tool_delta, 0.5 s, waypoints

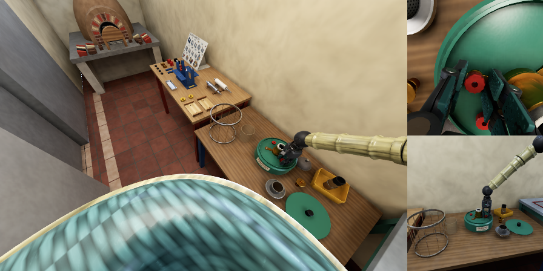R 523 806 414, 0 100 -1, -6 1 100, 33. Base. Camera 1621, 0 80 61, 100 0 0

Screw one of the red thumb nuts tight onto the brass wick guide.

R502500501499500509482
